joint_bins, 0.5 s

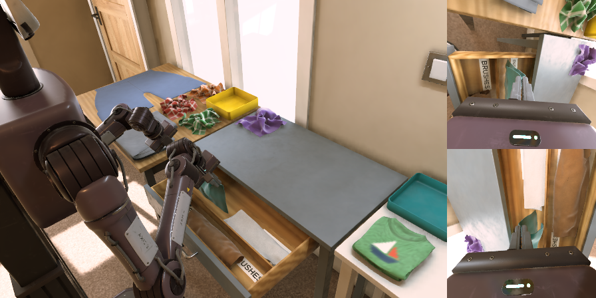R joints 4 22 -38 121 -12 -88 -35, 442 -73 891, 48 0 -88, -88 1 -48, 2. L joints -9 8 1 124 -64 -82 -23, 443 183 892, 48 -1 -88, 88 0 48, 3. Torso joints 762. Base. Camera 20 -757 1613, 45 67 -59, 78 -62 -10

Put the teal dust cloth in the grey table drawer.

118 122 132 121 127 129 124 9 123 129 126 120 128 128 128 9 128 128 128 128
